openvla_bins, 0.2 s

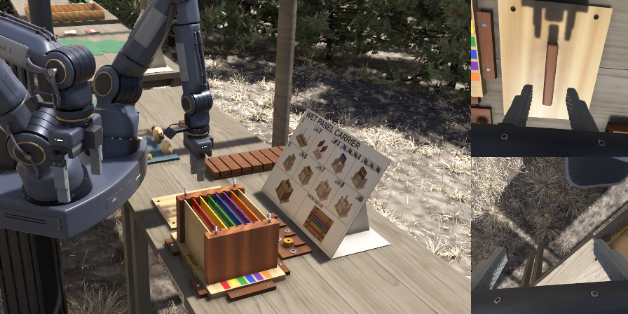R -292 46 1074, -2 91 41, 27 -39 88, 110. L -113 48 1678, -2 91 41, -42 -38 83, 42. Base. Camera 1629, 2 -91 -41

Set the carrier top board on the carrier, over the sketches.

128 128 128 128 128 128 255 127 147 136 128 128 128 97 128 128 128
